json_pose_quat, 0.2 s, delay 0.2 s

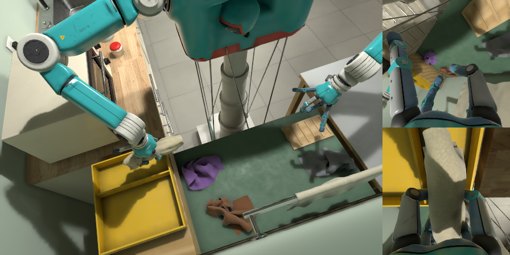R 314 -433 1006, 0 0 -100, -72 69 0, 40, tips 0 -31 123, 23 0 122, 0 23 122, -23 0 123. L 320 159 1005, 2 -57 -82, -8 82 -57, 22, tips 0 18 123, 92 0 112, 0 -17 123, -90 0 114. Base. Camera 670 -264 1773, -48 0 -88, 25 96 -14
{"right": {"position": [0.314, -0.433, 1.006], "rotation": [0.003, -0.392, 0.920, 0.000], "gripper": 0.040, "thumb": [0.000, -0.031, 0.123], "index": [0.023, 0.000, 0.122], "middle": [0.000, 0.023, 0.122], "ring": [-0.023, 0.000, 0.123]}, "left": {"position": [0.320, 0.159, 1.005], "rotation": [0.004, 0.041, -0.954, 0.297], "gripper": 0.022, "thumb": [0.000, 0.018, 0.123], "index": [0.092, 0.000, 0.112], "middle": [0.000, -0.017, 0.123], "ring": [-0.090, 0.000, 0.114]}, "base": [0.000, 0.000, 0.000]}

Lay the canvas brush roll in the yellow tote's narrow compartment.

{"right": {"thumb": [0.000, -0.030, 0.122], "index": [0.022, 0.000, 0.122], "ring": [-0.022, 0.000, 0.123]}, "left": {"thumb": [0.000, 0.019, 0.123], "index": [0.096, 0.000, 0.108], "ring": [-0.094, 0.000, 0.110]}}
